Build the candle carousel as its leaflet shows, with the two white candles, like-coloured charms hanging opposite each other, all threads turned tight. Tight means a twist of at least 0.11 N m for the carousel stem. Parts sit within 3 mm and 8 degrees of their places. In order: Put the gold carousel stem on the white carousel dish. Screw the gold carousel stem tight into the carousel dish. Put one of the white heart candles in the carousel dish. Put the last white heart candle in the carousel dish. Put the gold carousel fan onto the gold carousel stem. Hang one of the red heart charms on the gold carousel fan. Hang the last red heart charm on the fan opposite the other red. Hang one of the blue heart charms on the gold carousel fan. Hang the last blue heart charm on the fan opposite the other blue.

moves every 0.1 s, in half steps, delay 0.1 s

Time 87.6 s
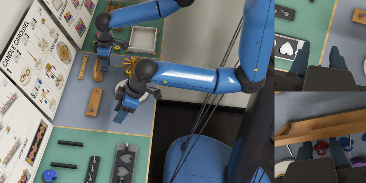C545 R474779563501600500513500599034e548693572 L489756474462592502504500600040e591704470

R502498500500500500497
R500500500
hold
hold
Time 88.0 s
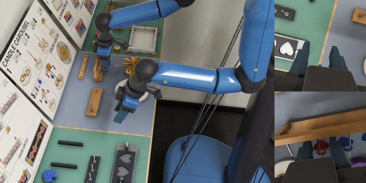C545 R474779563501600500513500599031e548693572 L489755474462592502504500600040e591704470

R500500500500500502497
hold
R502500500500500500497
hold
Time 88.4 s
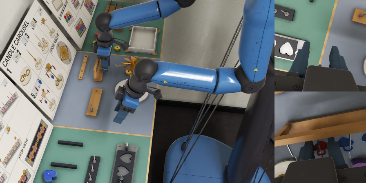C545 R474779563500600500513500599028e548693572 L489755474462592502504500600040e591704470

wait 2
R504496500
R508490500
R514486499
R520484497
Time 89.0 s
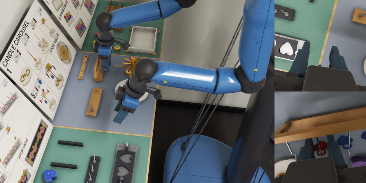C545 R475778563500600500513500599028e551695572 L489756474462592502504500600040e591704470

R524482497
R522478497498496500500
R518460499498480506500
R514438497501460512500
